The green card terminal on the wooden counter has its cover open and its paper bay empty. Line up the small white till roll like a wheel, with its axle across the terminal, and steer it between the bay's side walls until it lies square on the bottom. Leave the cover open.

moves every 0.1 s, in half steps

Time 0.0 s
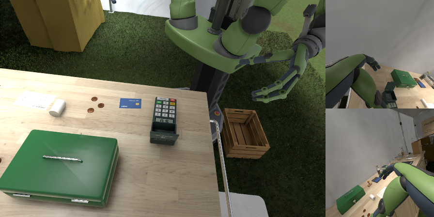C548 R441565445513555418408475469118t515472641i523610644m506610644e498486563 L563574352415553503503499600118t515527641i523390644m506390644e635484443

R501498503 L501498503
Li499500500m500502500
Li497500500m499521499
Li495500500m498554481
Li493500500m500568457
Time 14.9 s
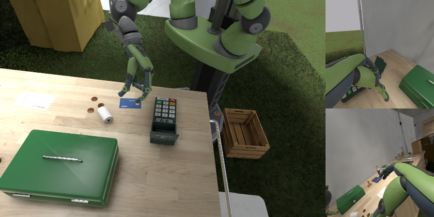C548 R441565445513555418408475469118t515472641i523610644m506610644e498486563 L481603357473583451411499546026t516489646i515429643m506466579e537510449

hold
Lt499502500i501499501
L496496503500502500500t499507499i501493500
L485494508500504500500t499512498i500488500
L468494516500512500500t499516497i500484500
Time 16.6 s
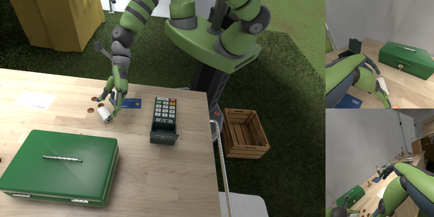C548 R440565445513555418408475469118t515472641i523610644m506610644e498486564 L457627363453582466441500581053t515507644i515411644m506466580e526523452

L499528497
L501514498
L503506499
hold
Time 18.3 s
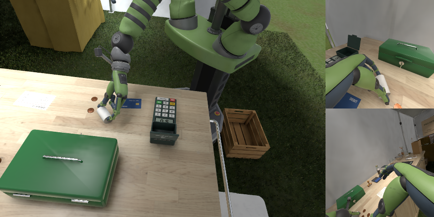C548 R441565446513555418408475469118t515472641i523610644m506610644e498486564 L457631363453582466441500581036t515495646i515423644m506465575e524526452

Lt501473502m500500496
hold
L502496501m500500496e498502504
L502484501e503496504
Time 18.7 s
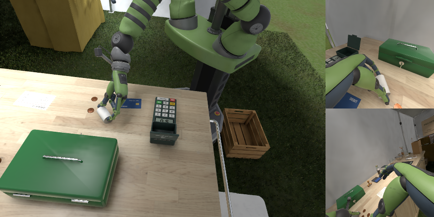C548 R441565445513555418408475469118t515472641i523610644m506610644e498486563 L457631363453582466441500581036t515495646i515423644m506465571e524526452

L504468500500498500500m501499496e512484499
L509444500500492500500e521468493
L516426499501482498500e528460489
L528412498501472498500e532456489
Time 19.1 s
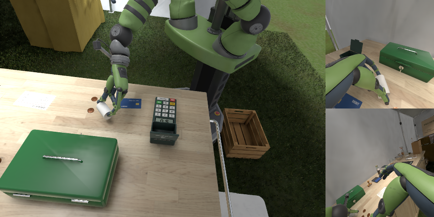C548 R441565445513555418408475469118t515472641i523610644m506610644e498486564 L458623363455582464438500578037t514495646i515423644m507464568e527521452

L546412496503462499500e534458490
L566422492503458499500e532462493
L581438488503458499500
L594456485503458499500
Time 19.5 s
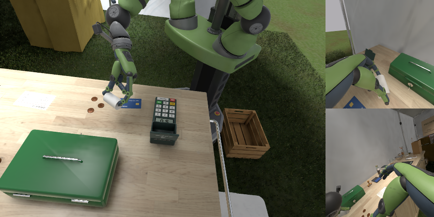C548 R441565446513555418408475469118t515472641i523610644m506610644e498486564 L468609361465583456421499561037t514495646i515423644m507464568e533514451

L599470484501458498500
L603482481501458498500
L602492478501458498500
L603498475503456499500e518490462
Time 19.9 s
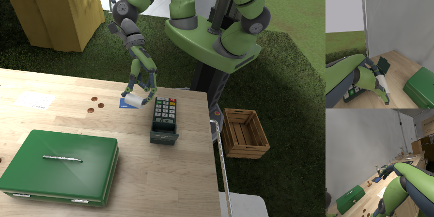C548 R441565445513555418408475469118t515472641i523610644m506610644e498486563 L486605357478583449408499539037t514495646i515423644m507464568e537509448

L601506471503456499500e515496456
L595514464503460499500
L581524461501466498500t502474502m500500498e504510446
L559534460501476498500e501516443
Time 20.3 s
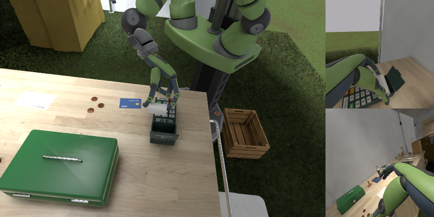C548 R441565445513555418408475469118t515472641i523610644m506610644e498486564 L504607351491584446401499515037t514495646i515423644m507464567e540509440

L538538463501486498500
L520534472
L508526484
hold
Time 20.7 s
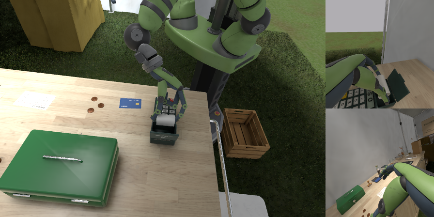C548 R441565445513555418408475469118t515472641i523610644m506610644e498486564 L509614345496584446400500509037t515495646i515423644m507464566e539512434

L501504498
hold
hold
L502506496
L502514492
